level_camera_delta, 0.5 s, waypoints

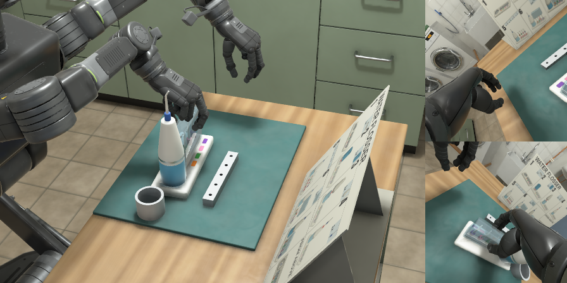R -91 843 1213, 2 100 -2, 96 -2 -28, 35, tips 14 20 124, 23 70 125, 6 70 125, -10 43 56, -22 42 51. L 38 815 1364, -1 100 1, -89 -1 45, 21, tips 15 -29 124, 24 -64 125, 6 -64 125, -10 -40 66, -22 -39 60. Base. Camera 954, -2 60 80, 100 4 0

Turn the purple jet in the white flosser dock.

R483426509500500500510t501497500i500506500m500507500r500498509l500498504 L500500500500500500501t500500500i500499500m500500500r500501499l500500500 B500500500
